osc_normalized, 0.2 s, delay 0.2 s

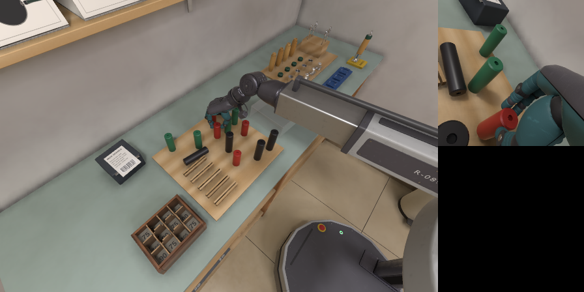R 799 92 944, 1 0 -100, 87 50 1, 23, tips 15 29 121, 24 67 123, 6 67 123, -8 30 74, -17 31 65. Base. Camera 438 480 1538, 39 -43 -81, -74 -67 0

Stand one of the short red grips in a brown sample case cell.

[-0.073, 0.120, 0.242, 0.001, 0.003, 0.032, 0.83, -0.001, 0.011, 0.001, 0.000, 0.000, 0.000, 0.000, 0.000, 0.000, 0.001, -0.004, -0.013, 0.002, 0.001, -0.011, 0.000, 0.000, 0.000]
